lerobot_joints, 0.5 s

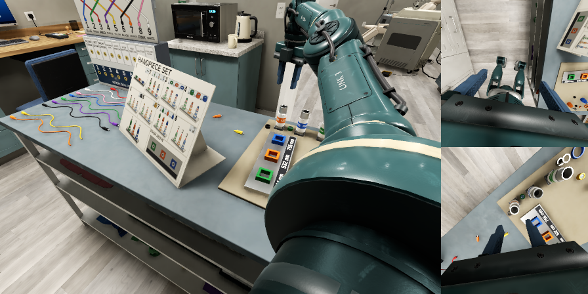R joints -58 122 21 17 -46 95 -130, 392 -722 197, 1 0 -100, -99 16 -1, 46. L joints 150 10 -109 80 -32 97 -117, 352 7 401, 0 0 -100, 0 -100 0, 110. Torso joints 374. Base. Head -47 38. Camera 88 -63 455, 54 -58 -62, -73 -68 0
{"right_j1.pos": -58.2, "right_j2.pos": 122.4, "right_j3.pos": 21.2, "right_j4.pos": 16.7, "right_j5.pos": -46.3, "right_j6.pos": 94.7, "right_j7.pos": -129.6, "right_grip.pos": 42, "left_j1.pos": 150.1, "left_j2.pos": 10.3, "left_j3.pos": -109.2, "left_j4.pos": 80.1, "left_j5.pos": -31.8, "left_j6.pos": 97.4, "left_j7.pos": -116.8, "left_grip.pos": 100, "t1.pos": 374.4, "forward.pos": 0.0, "left.pos": 0.0, "turn_left.pos": 0.0, "pan.pos": -47.0, "tilt.pos": 38.1}

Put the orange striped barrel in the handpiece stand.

{"right_j1.pos": -56.7, "right_j2.pos": 122.1, "right_j3.pos": 20.7, "right_j4.pos": 18.4, "right_j5.pos": -47.0, "right_j6.pos": 94.2, "right_j7.pos": -129.0, "right_grip.pos": 42, "left_j1.pos": 150.2, "left_j2.pos": 10.5, "left_j3.pos": -109.2, "left_j4.pos": 80.3, "left_j5.pos": -31.8, "left_j6.pos": 97.4, "left_j7.pos": -116.8, "left_grip.pos": 100, "t1.pos": 374.4, "forward.pos": 4.8, "left.pos": -10.6, "turn_left.pos": 0.2, "pan.pos": -46.9, "tilt.pos": 38.0}
